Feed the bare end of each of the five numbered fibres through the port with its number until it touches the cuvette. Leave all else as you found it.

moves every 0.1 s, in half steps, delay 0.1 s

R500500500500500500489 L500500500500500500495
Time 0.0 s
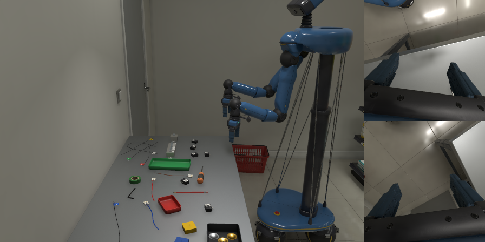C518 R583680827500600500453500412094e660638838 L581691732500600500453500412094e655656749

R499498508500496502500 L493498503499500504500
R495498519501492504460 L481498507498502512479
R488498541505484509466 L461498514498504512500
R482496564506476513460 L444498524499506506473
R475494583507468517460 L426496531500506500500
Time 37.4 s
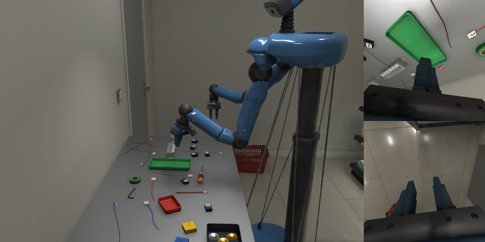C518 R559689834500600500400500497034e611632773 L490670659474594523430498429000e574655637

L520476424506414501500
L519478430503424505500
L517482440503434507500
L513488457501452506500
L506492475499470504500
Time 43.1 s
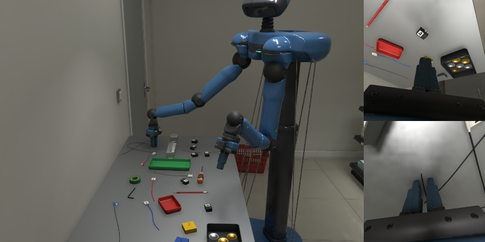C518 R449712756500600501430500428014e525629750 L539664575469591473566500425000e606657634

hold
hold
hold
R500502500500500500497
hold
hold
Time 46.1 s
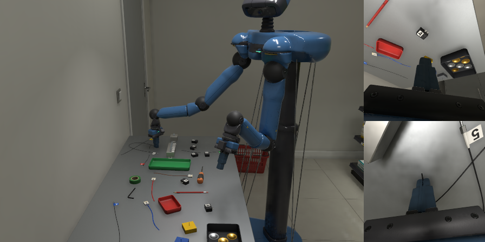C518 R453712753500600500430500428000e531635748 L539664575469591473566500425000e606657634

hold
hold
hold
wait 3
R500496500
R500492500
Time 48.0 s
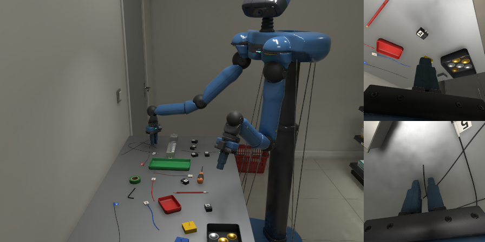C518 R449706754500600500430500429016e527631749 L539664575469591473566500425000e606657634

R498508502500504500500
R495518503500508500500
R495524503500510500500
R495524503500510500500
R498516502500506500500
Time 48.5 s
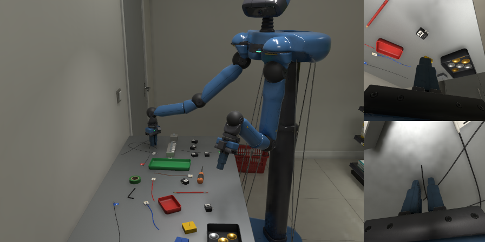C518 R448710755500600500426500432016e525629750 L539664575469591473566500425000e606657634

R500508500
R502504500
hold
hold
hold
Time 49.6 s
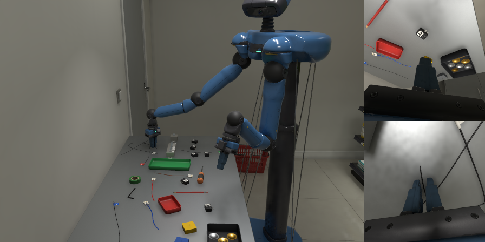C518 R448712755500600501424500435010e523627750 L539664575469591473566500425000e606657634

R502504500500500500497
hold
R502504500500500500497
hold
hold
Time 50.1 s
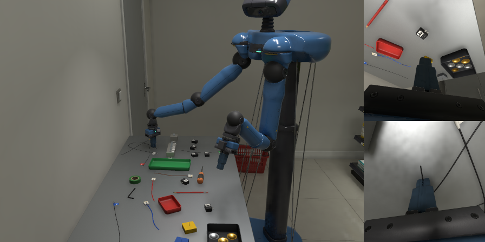C518 R448712755500600500424500435001e523628750 L539664575469591473566500425000e606657634

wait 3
R500496502
R498484502
R493466503501500504500 L500500500500498500500
R489448504500500510500
R481432503502500514500
R471420504501500516500
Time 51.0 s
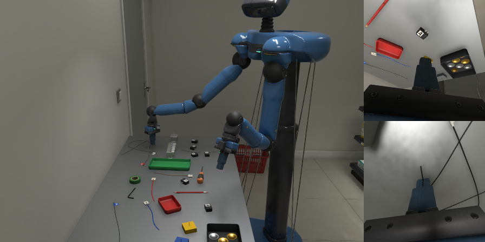C518 R446703756495600501424496435001e528633750 L539664575470591473567500426000e606657634

R460414500501502518500
R450412494499504518500
R446414485499508518500
R447414478499510518500
R455412467497510518500
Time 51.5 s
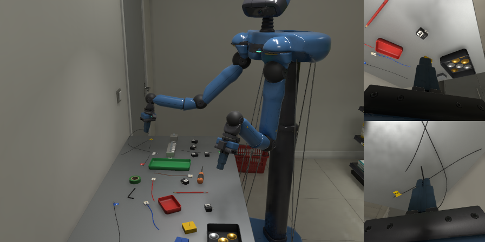C518 R433680754478597502423484438001e525630748 L539664575470591473567500426000e606657634

R462412458495510519500
R470414449493512519500
R475416439491510519500
R480418434489510517500
R486420433489510517500
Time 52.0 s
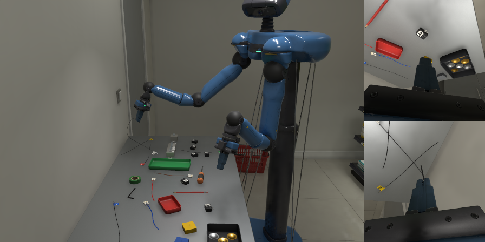C518 R425658742462593500422468446001e523627744 L539664575470591473567500426000e606657634

R494420434489508519500
R506420436487508518500
R521418443487508516500
R534420449487508516500
R548424455485506516500
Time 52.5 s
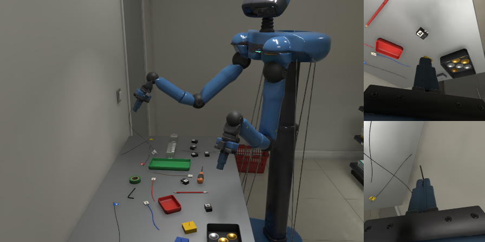C518 R426634723446584493425448459001e524628736 L539664575470591473567500426000e606657634

R559426459485506516500
R562426463485506516500
R566428466484506514500
R570432466484504514500
R572436467484504514500
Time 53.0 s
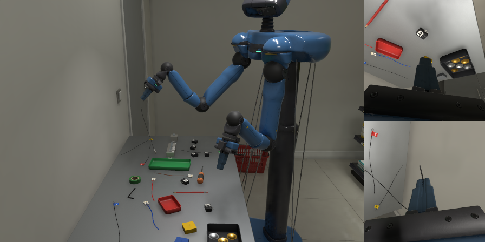C518 R442613712433573485432432472001e531633731 L539664575470591473567500426000e606657634

R572440467482502513500
R566442468480502511500
R541438470478506511500
R510432473476510510500
R477426480477512505500
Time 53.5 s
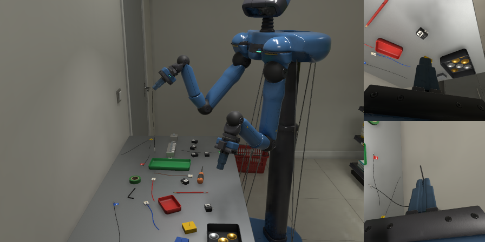C518 R458596703424560476440420489001e532633726 L539664575470591473567500426000e606657634

R453426491478516499500
R446436510480520497500
R450450533483522495500
R462466561484524498500 L499498504
R473482585486526500500 L496498510500502500500
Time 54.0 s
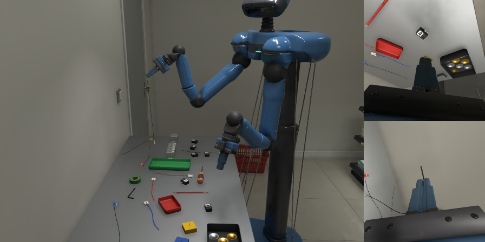C518 R446579706421557479440422515001e519620727 L539664575470591473567500426000e606657634

R478492602488526500500 L488502524498506500500
R479496606490526498500 L478506539498508502500
R483498609490528498500 L467508556498510502500
R489500608488528500500 L459510567500512502500
R495498609490528500500 L456512574499514504500
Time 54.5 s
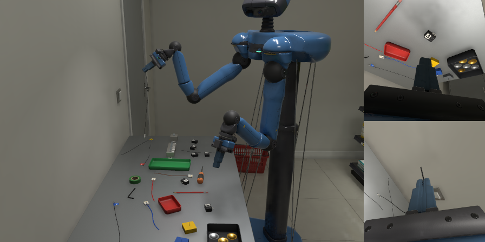C518 R441577731418557492445425536001e517619738 L534665583468591473562499422000e607657637

R501498609490528500500 L456512576497516504500
R505498608490528500500 L456512576497516504500
R507498608490530500500 L456512576499516504500
R512498607490530500500 L454512576499516504500
R516498606490528500500 L454512576500514502500
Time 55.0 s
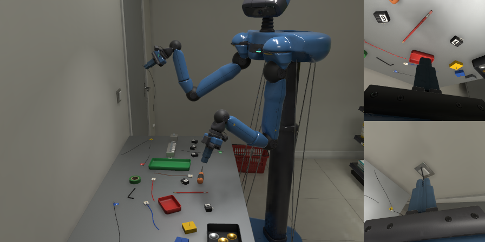C518 R441577764418556510460430559001e517619756 L521669606461589477549499413000e610657639

R520498606490528502500 L454512578500514502500
R524498605491528505500 L454510578499516504500
R524498595491524503500 L454510576501516504500
R522498580493522503500 L456510576501516504500
R516498555496516501500 L456512576499516504500
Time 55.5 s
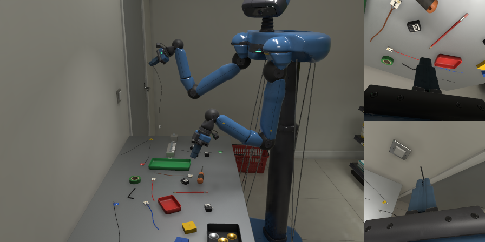C518 R447577792421556525478436574001e520619769 L508672628456588482537500407000e604657640

R509498532496510499500 L454512574499516504500
R504498515 L452512576499516504500
L454512576499516504500
L456510576501514504500
L456510576501514504500
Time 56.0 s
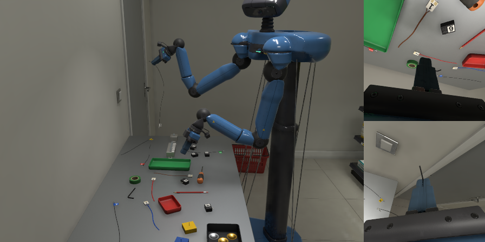C518 R449577798423557529483438576001e520618772 L496676647451586487524499403000e598656642

L456512576500516502500
L456512576500516502500
L455510578501516504500
L455510578501516504500
L454510576501516504500
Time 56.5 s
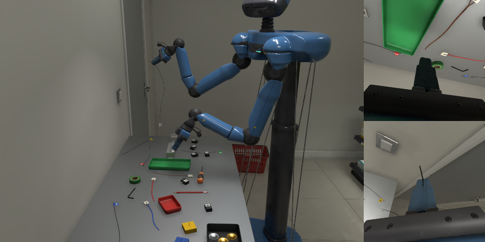C518 R449577798423557529483438576001e520618772 L483679670447585495509500400000e585652649

L454510576501514504500
L456510576501514504500
L456510576499516504500
L456512576499516504500
L456512576501516504500
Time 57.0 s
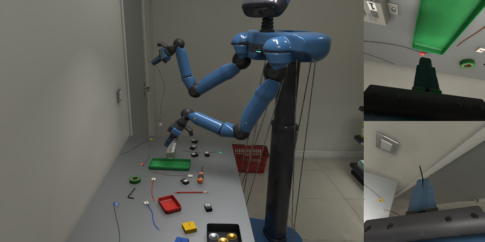C518 R449577798423557529483438576001e520618772 L470682692444583502495499400000e573646658

L456510576501516504500
L456510574502514502500
L461508567502514502500
L467506558502512502500
L478506539502508502500
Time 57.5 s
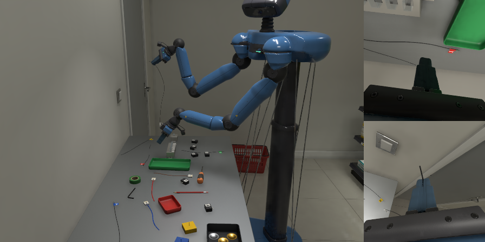C518 R449577798423557529483438576001e520618772 L459686712443581511481500402000e561636668

L486502524502506502500
L494500511
L498498502
hold
hold
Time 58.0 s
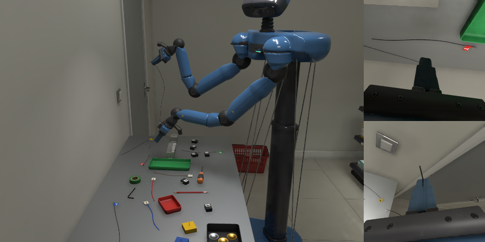C518 R449577798423557529483438576001e520618772 L456686717442581513478500402000e559634670

hold
hold
hold
L498500500
hold
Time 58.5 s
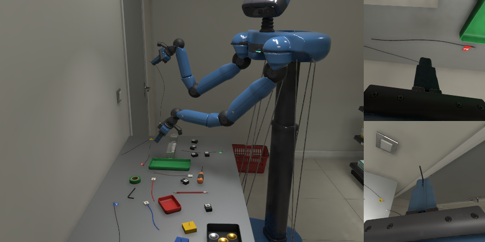C518 R449577798423557529483438576001e520618772 L456686717442581513478500402000e559634670

hold
hold
hold
hold
hold
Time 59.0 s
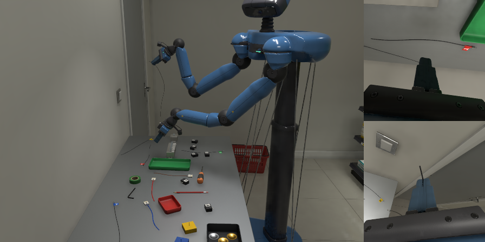C518 R449577798423557529483438576001e520618772 L456686717442581513478500402000e559634670

hold
B500503498
B500511490
B500522480
B501533471
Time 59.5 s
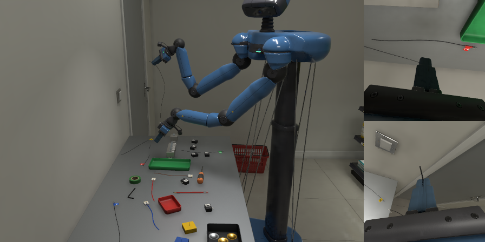C518 R451577800423557530484438577001e524618770 L456687718443581514476500403000e559634667

B501543463
B502551456
L501498494500500500500 B502558450
B503562445
B503565442
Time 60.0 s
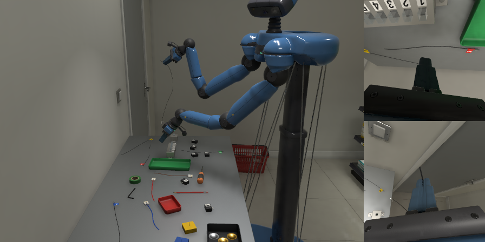C518 R474576798429557542497438578001e541618757 L466686717446581523461500408000e558633650

B504565442
B503564443
B503561445
B502557449
B502550456
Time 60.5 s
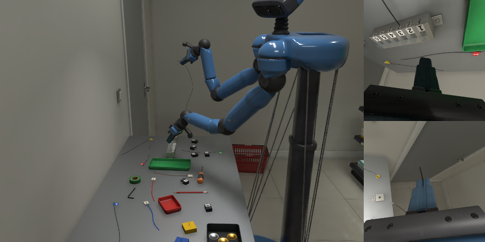C518 R503576792440556557514437577001e560618738 L477686715452581535442500419000e553633630

B501541463
B501531472
B501521481
B500510491
hold
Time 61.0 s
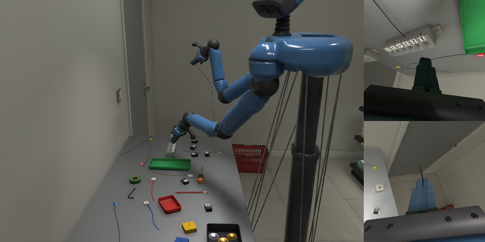C518 R516576787447556563522437575001e566618729 L482686713456581540433500426000e550633621

hold
hold
L500498498
hold
hold
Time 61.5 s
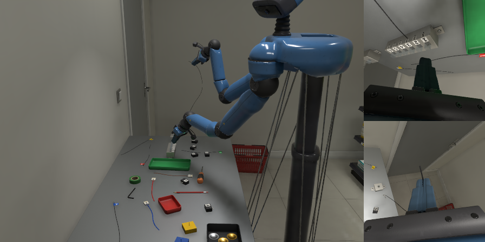C518 R517577788447557563522438575001e566618729 L483686713456581540433500426000e550634622

hold
hold
hold
hold
hold
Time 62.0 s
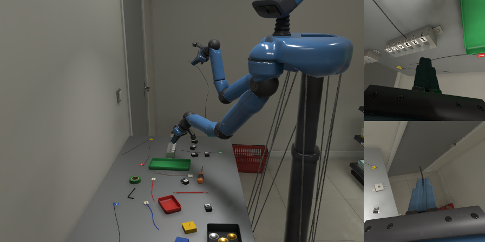C518 R517577788447557563522438575001e566618729 L483686713456581540433500426000e550634621

hold
hold
hold
hold
hold
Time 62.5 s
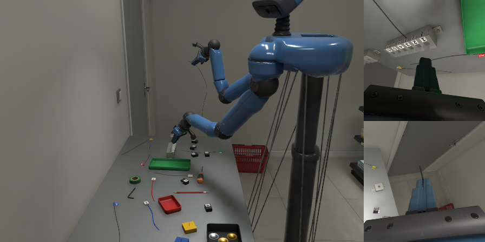C518 R517577787447557563522438575001e566618729 L483686713456581540433500426000e550634621

hold
hold
hold
R500510498
R501524496498500498500
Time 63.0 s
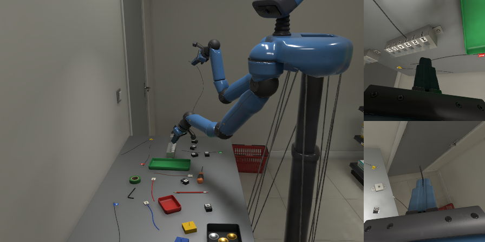C518 R517577788447557563522438575001e566618729 L483686713456581540433500426000e550634621

R501546494493500495500
R503564492489502494500
R510576487489502492500
R521578481491500493500
R536572475495502493500
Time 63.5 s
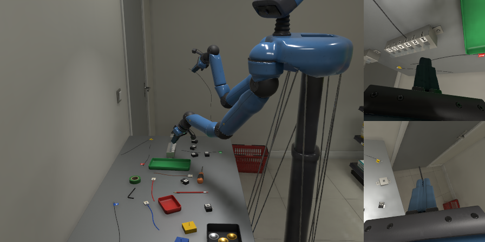C518 R518593785450564559520442579001e571628723 L483686713456581540433500426000e550634621

R551562470
R562554465502502498500
R569550462503502496500
R565552458501502494500
R558558454499502494500
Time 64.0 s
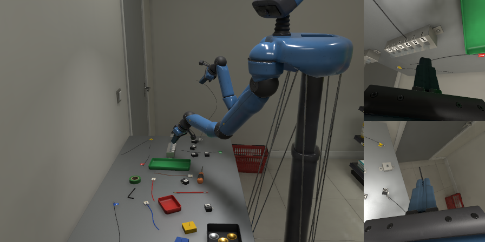C518 R532608777453565560519442579001e582640713 L483686713456581540433500426000e550634621

R544564450493500495500
R535568447491500495500
R525572443487500492500
R515574440485498494500
R504574438483496493500
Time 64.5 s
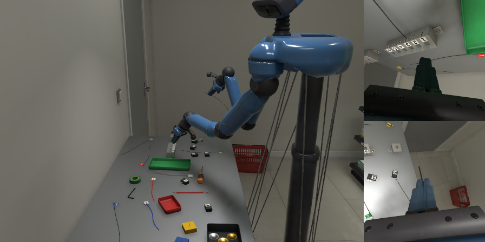C518 R543626763458571556516446582001e595651697 L483686713456581540433500426000e550634621

R491574438481496493500
R479574442479498495500
R468574446479498495500
R459572451481496495500
R452570458481496493500
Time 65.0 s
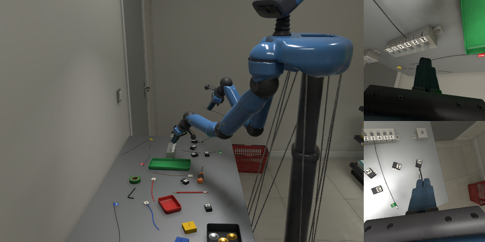C518 R539648745461583539511462592001e603656682 L483686713456581540433500426000e550634621

R444568467481498491500
R439566476483498491500
R435564486483498491500
R432562494483498489500
R433562500486500488500
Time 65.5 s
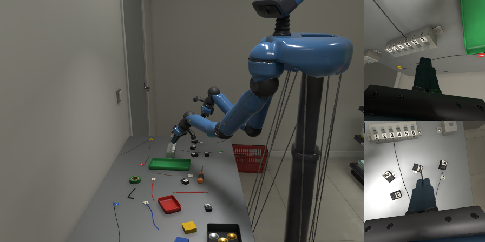C518 R524666739467591525507476597001e598655684 L483686713456581540433500426000e550634621

R435564502488500488500
R439566503490498488500
R443570503490498486500
R451574504488500486500
R461574504490500486500
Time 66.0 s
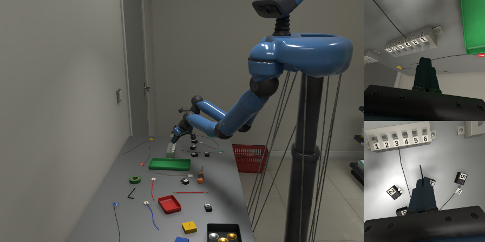C518 R505687739481597512504488599001e581648692 L483686713456581540433500426000e550634621

R471572502490500486500
R480566501490500486500
R488552500492500487500
R492538499492500487500
R496524497494500489500
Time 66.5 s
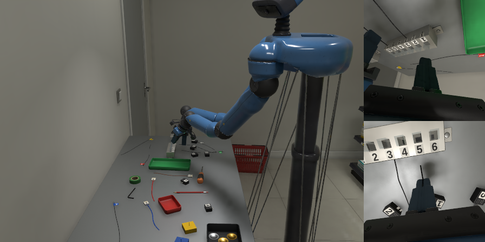C518 R499704739495600503503497600001e570641698 L483686713456581540433500426000e550634621

R498512498495500493500
R500506498
R502500500500500498500
hold
hold
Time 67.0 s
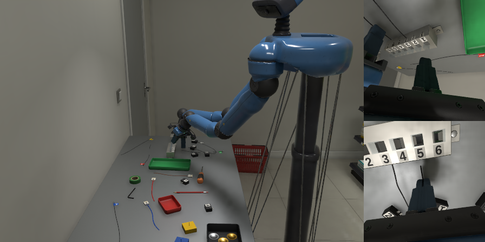C518 R499707739500600500503500600001e567639699 L483686713456581540433500426000e550634621

hold
R495500503
R489500504
R487500506
R489500504
R494500501
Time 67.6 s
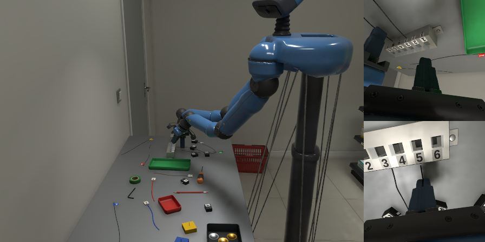C518 R497707740500600500503500600001e565637700 L483686713456581540433500426000e550634621

R498498500
hold
hold
R498500500
R496500501
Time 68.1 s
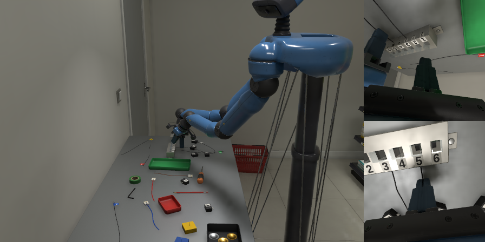C518 R496707740500600500503500600001e564637701 L483686713456581540433500426000e550634621

R494498501
hold
R498500500
hold
hold
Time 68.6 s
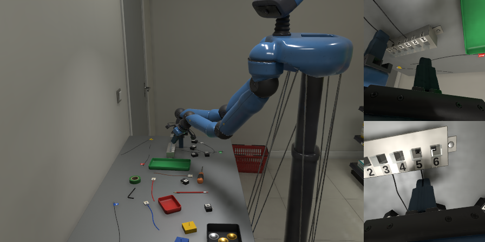C518 R495707740500600500503500600001e563636701 L483686713456581540433500426000e550634621

hold
R496500499
R492498499
R490498500
R490498500
R490498500
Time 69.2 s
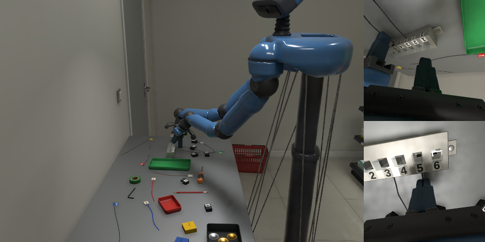C518 R493707740500600500503500600001e561634702 L483686713456581540433500426000e550634621

R490500500
R490500498
R490498498
hold
hold
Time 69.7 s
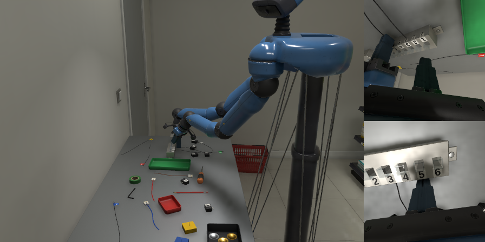C518 R491707740501600500503500600001e559632702 L483686713456581540433500426000e550634621

hold
R500498500
hold
R500500500500500502512
hold
hold
